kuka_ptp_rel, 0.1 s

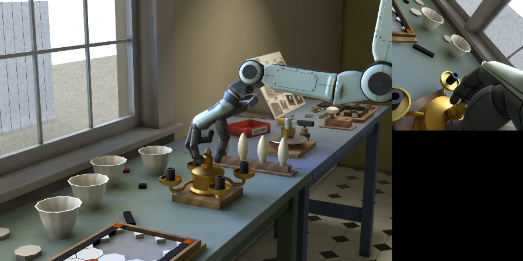R joints 31 0 96 17 -63 -30, 528 -187 921, 0 -1 -100, 100 -8 0, 28, tips 20 33 149, 31 80 150, 8 79 149, -14 49 79. Torso joints 844. Base. Camera 712 1388 1377, -9 -97 -23, -100 10 0

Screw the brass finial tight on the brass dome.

PTP_REL {A1 1.32, A2 1.51, A3 -1.79, A4 3.72, A5 -2.93, A6 -7.93}
GRIP(27.7)
